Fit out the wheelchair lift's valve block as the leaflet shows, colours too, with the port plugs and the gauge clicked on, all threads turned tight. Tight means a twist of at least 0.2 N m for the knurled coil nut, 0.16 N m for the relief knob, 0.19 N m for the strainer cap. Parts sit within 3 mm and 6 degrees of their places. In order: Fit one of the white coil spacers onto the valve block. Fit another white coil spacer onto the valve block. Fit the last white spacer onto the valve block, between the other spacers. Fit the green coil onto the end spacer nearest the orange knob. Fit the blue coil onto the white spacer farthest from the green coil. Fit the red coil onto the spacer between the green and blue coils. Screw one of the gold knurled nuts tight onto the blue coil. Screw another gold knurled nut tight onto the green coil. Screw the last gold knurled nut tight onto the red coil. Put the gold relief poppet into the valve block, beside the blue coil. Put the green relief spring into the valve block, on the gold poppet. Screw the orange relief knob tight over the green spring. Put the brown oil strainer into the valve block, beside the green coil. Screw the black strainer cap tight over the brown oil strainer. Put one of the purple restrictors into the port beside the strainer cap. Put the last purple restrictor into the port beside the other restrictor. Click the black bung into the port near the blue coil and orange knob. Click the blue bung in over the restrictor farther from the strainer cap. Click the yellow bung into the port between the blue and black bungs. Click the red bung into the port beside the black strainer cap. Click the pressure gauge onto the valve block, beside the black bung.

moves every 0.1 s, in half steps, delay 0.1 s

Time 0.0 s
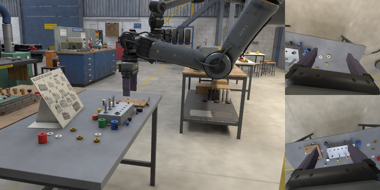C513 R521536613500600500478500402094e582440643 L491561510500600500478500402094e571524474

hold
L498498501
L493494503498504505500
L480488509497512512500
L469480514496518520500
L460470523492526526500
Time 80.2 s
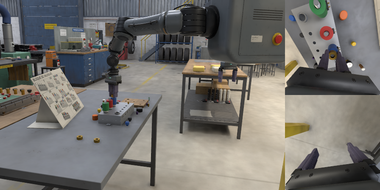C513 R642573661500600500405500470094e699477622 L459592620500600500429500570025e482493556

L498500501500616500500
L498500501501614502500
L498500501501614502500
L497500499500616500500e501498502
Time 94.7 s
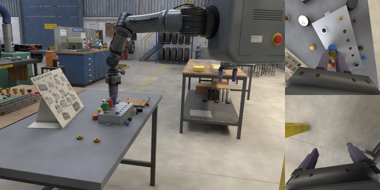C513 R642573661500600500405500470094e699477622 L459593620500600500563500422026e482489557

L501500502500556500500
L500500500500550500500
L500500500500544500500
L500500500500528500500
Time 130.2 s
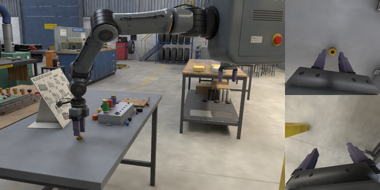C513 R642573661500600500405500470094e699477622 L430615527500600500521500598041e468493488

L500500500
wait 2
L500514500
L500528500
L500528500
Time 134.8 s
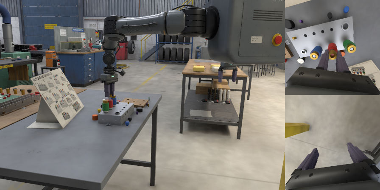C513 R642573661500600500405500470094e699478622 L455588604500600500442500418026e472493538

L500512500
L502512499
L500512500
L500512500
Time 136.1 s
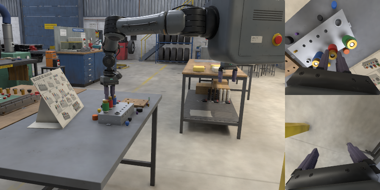C513 R642573661500600500405500470094e699477622 L456591604500600500413500451026e472493539

L500500500500608500500
L500500500500608500500
L500500500500610500500e502482508
L500500500500610500500
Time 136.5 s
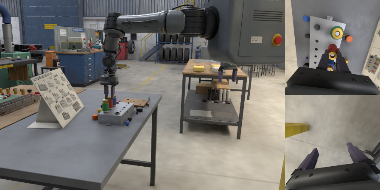C513 R642573661500600500405500470094e699478622 L456591604500600500405500531026e472490540

L500500500500610500500
L500500500500610500500
L500500500498608501500
L500500500498608501500e499504503
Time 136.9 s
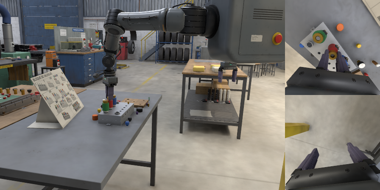C513 R642573661500600500405500470094e699477622 L456591604500600500459500591026e473487541

L500500500500610500500
L500500500500610500500e497502499
L500500500500608500500
L500500500500610500500e497500499
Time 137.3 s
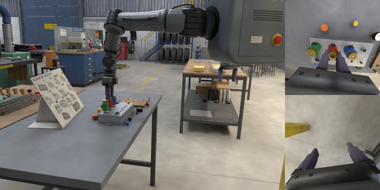C513 R642573661500600500405500470094e699477622 L456591604500600500540500592026e473487541

L500500500500610500500
L500500500500610500500e502502499
L500500500500610500500e499504498
L500500500500610500500
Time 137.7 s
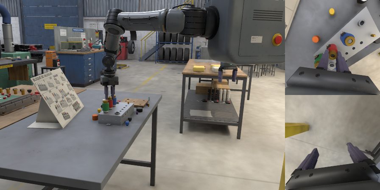C513 R642573661500600500405500470094e699477622 L456591604500600500595500532026e473486541

L500500500500610500500e503500501
L500500500498610501500
L500500500500610500500e499506498
L500500500500610500500
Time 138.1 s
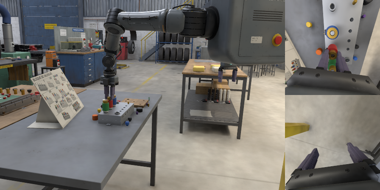C513 R642573661500600500405500470094e699478622 L456591604500600500587500451026e473486541

L500500500500602500500
L500500500500562500500
L500500500500522500500
hold
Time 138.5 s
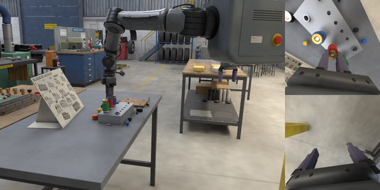C513 R642573661500600500405500470094e699477622 L456591604500600500545500411026e473485542

hold
L500500500500498500510
L500500500500494500509
L500500500500486500500
L500500500500472500500
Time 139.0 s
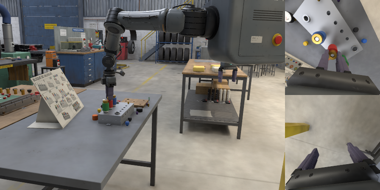C513 R642573661500600500405500470094e699477622 L456591604500600500546500411026e473485542

L500502500500436500500
L499502498500402500500
L499500498500386500500
L500500500500384500500
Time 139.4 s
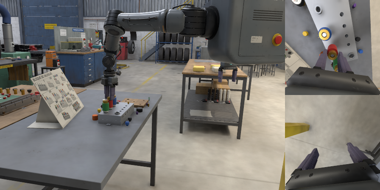C513 R642573661500600500405500470094e699477622 L456592604500600500581500441035e473488541

L501500502500384500500e499512498
L500500500500384500500
L500498500500384500500
L499500498500386500500
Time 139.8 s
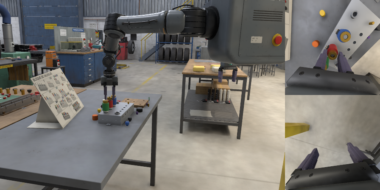C513 R642573661500600500405500470094e699478622 L456592604500600500597500525035e472491539

L500500500500386500500
L500500500500384500500
L500500500500384500500
L500500500500384500500e500508500
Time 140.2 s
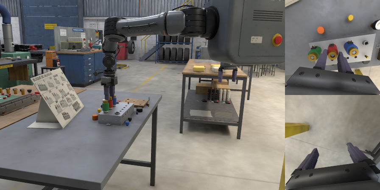C513 R642573661500600500405500470094e699478622 L456591604500600500542500591035e472495538

L500500500500384500500
L501500502500384500500
L500502500500384500500
L500502500500386500500
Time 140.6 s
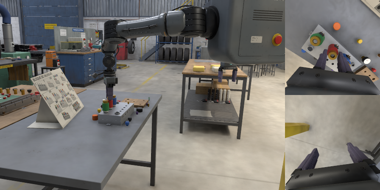C513 R642573661500600500405500470094e699477622 L455591604500600500456500590035e472498537

L500500500500386500500
L500500500500384500500
L500500500500384500500e501508502
L500500500500384500500
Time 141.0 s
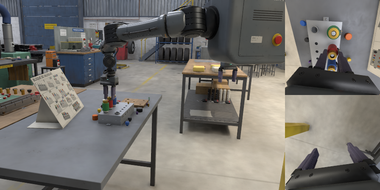C513 R642573661500600500405500470094e699477622 L455592604500600500403500524035e472501537

L501498502500384500500e501498502
L500500500500392500500
L500500500500434500500
hold
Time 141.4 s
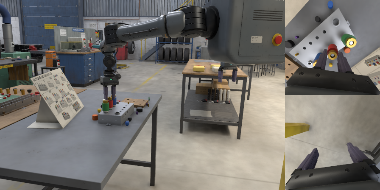C513 R642573661500600500405500470094e699477622 L456591605499600500419500442035e472502537

hold
L500500500500500500500
hold
L500500500
L500500500500500500481
L500500500502502499500
L500500500502506499500
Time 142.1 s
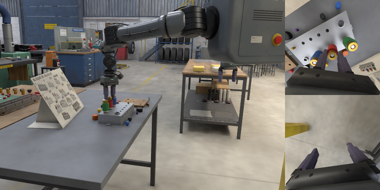C513 R642573661500600500405500470094e699477622 L456592604500600500425499434035e473502537

L500500500500514500500
L500500500498528501500
L500500500500564500500
L500500500500598500500
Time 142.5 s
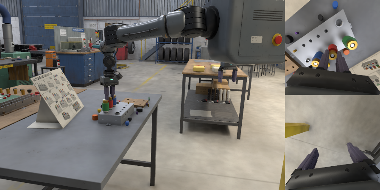C513 R642573661500600500405500470094e699477622 L456592604500600500417500443025e472502537

L500500500500612500500e498480505
L500500500500614500500
L500500500500616500500
L500500500500616500500
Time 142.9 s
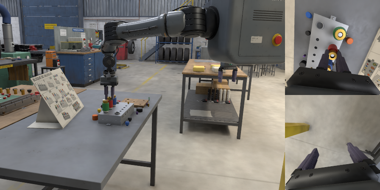C513 R642573661500600500405500470094e699478622 L456592604500600500402500520025e472499537

L500500500500616500500
L500500500500616500500
L500500500500616500500
L500500500500616500500e501478506
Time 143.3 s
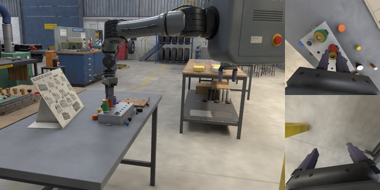C513 R642573661500600500405500470094e699478622 L456592604500600500444500583025e472497538

L500500500500616500500
L500500500500614500500
L500500500500614500500
L500500500500616500500
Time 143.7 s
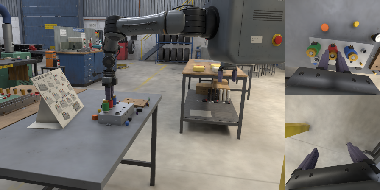C513 R642573661500600500405500470094e699478622 L455592604500600500538500592025e472493539

L500500500500616500500
L500500500500616500500
L500500500500616500500e502478508
L500500500500616500500
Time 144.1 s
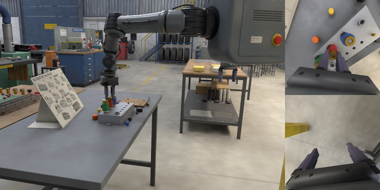C513 R642573661500600500405500470094e699478622 L456592604500600500596500529025e472490540

L500500500500616500500
L500500500500614500500e498498501
L500500500499616498500e498504501
L500500500499608498500
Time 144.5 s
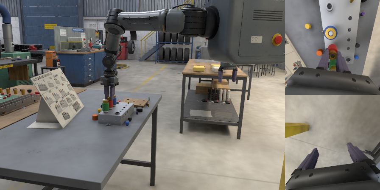C513 R642573661500600500405500470094e699477622 L456592604500600500584500445025e473487541

L499500498500566500500
L500500500500522500500
hold
hold
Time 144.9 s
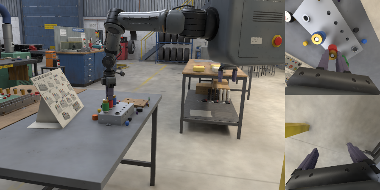C513 R642573661500600500405500470094e699478622 L456592604500600500545500411025e473486542

L500500500500498500510
L500500500500494500500
L500498500500486500500
L500498500500472500500
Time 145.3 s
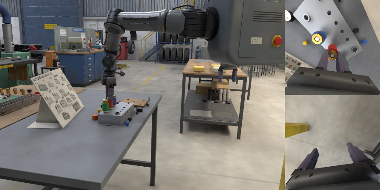C513 R642573661500600500405500470094e699478622 L456592604500600500548500412034e473486542

L500500500500436500500
L499502498500402500500
L499502498500388500500
L498500501500386500500
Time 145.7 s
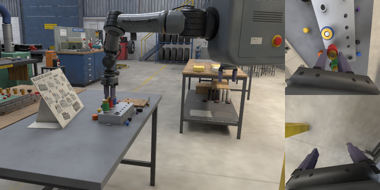C513 R642573661500600500405500470094e699478622 L456592604500600500587500452035e473488541

L501500502500386500500
L500500500500384500500
L499500498500384500500
L500500500500384500500e500506496
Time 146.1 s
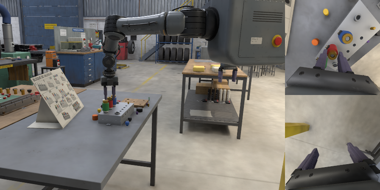C513 R642573661500600500405500470094e699478622 L456592604500600500593500536035e472493539

L500500500500386500500
L501500502500386500500
L499500498500384500500
L500500500498386501500
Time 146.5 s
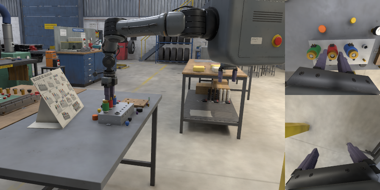C513 R642573661500600500405500470094e699478622 L456592604500600500532500595035e472495538

L500500500500384500500
L501500502500384500500
L499500498500386500500
L500500500500386500500
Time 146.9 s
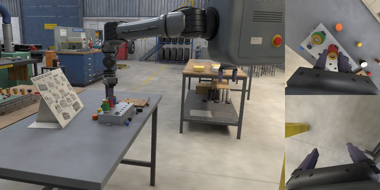C513 R642573661500600500405500470094e699478622 L455592604500600500447500585035e472499537

L500500500500384500500e500506500
L503500501500384500500
L501500502500386500500
L500500500500386500500e501504502
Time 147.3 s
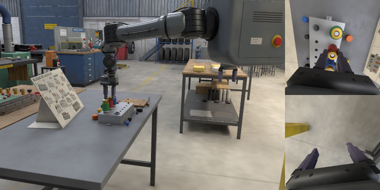C513 R642573661500600500405500470094e699478622 L456592604500600500401500513035e472501537

L500500500500386500500
L500500500500392500500
L500502500500432500500e501502502
L500500500
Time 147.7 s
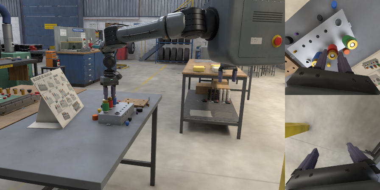C513 R642573661500600500405500470094e699478622 L456592604500600500422499437035e472503537

hold
hold
L499500498500502500481
L500500500500506500500
L500500500500514500500
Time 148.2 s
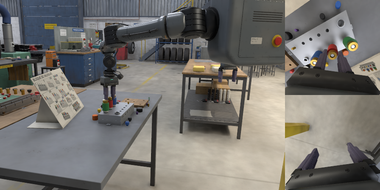C513 R642573661500600500405500470094e699478622 L455592604500600500424500435035e472502537

L500500500499528498500
L500500500499564498500
L500500500500598500500
L500500500500612500500
